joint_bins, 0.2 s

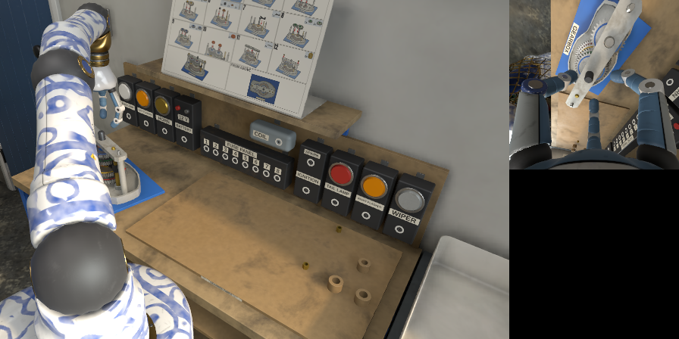R joints -58 62 -33 34 32 90 55, 464 480 200, -7 2 -100, 96 -26 -7, 56, tips 0 -36 147, 31 18 146, -31 18 147. Torso joints 580. Base. Camera -125 -348 685, 72 43 -55, 54 -84 7

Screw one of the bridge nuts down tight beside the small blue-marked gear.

129 130 128 124 128 130 129 101 128 128 128 128 128 128 128 128 128 128 128 130 128
